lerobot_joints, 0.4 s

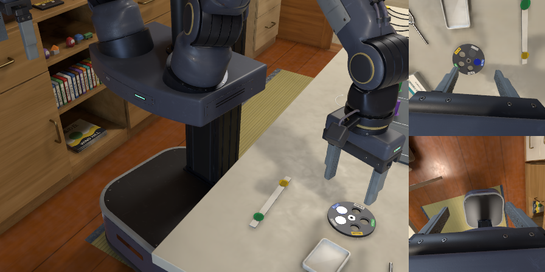R joints -34 38 9 75 -20 82 47, 443 47 218, 0 0 -100, 0 -100 0, 110. L joints 59 18 -15 89 -2 55 -80, 194 640 66, 0 0 -100, -14 -99 0, 70. Torso joints 407. Camera 752 835 553, -59 -56 -59, -69 72 0
{"right_j1.pos": -34.3, "right_j2.pos": 38.3, "right_j3.pos": 8.6, "right_j4.pos": 75.0, "right_j5.pos": -20.3, "right_j6.pos": 81.6, "right_j7.pos": 47.3, "right_grip.pos": 100, "left_j1.pos": 59.2, "left_j2.pos": 17.8, "left_j3.pos": -14.8, "left_j4.pos": 88.8, "left_j5.pos": -1.8, "left_j6.pos": 54.5, "left_j7.pos": -79.6, "left_grip.pos": 63, "t1.pos": 406.9}

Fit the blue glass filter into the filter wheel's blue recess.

{"right_j1.pos": -34.4, "right_j2.pos": 38.3, "right_j3.pos": 8.6, "right_j4.pos": 74.9, "right_j5.pos": -20.3, "right_j6.pos": 81.6, "right_j7.pos": 47.3, "right_grip.pos": 100, "left_j1.pos": 57.5, "left_j2.pos": 12.8, "left_j3.pos": -15.0, "left_j4.pos": 84.8, "left_j5.pos": -3.3, "left_j6.pos": 63.6, "left_j7.pos": -78.4, "left_grip.pos": 63, "t1.pos": 406.9}
